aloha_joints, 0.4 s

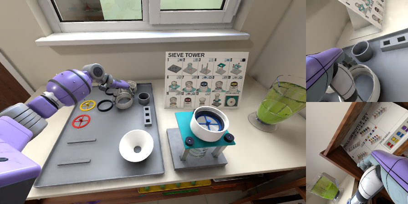R joints -38 16 4 130 67 41 43, 264 -315 94, 98 21 0, 21 -98 0, 96, tips 15 -12 123, 21 106 124, 4 106 125, -13 107 122. L joints 63 55 -27 75 78 -61 -32, 573 388 45, 0 -1 -100, -87 50 0, 96, tips 15 14 121, 21 -102 126, 4 -98 125, -12 -95 122. Torso joints 397. Base. Head 24 43. Camera 173 34 501, 66 30 -69, 41 -91 0
[1.098, 0.955, -0.464, 1.309, 1.359, -1.072, -0.556, 1.00, 0.015, 0.014, 0.121, 0.021, -0.102, 0.126, 0.004, -0.098, 0.125, -0.012, -0.095, 0.122, -0.662, 0.278, 0.078, 2.274, 1.164, 0.718, 0.746, 1.00, 0.015, -0.012, 0.123, 0.021, 0.106, 0.124, 0.004, 0.106, 0.125, -0.013, 0.107, 0.122, 0.397, 0.000, 0.000, 0.000, 0.420, 0.758]

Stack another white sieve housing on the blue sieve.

[1.109, 0.967, -0.461, 1.328, 1.360, -1.091, -0.538, 0.83, 0.015, 0.001, 0.124, 0.021, -0.092, 0.128, 0.004, -0.088, 0.125, -0.012, -0.092, 0.122, -0.663, 0.278, 0.078, 2.274, 1.164, 0.719, 0.747, 1.00, 0.015, -0.012, 0.123, 0.021, 0.106, 0.124, 0.004, 0.106, 0.125, -0.013, 0.107, 0.122, 0.397, 0.000, 0.000, 0.000, 0.420, 0.758]
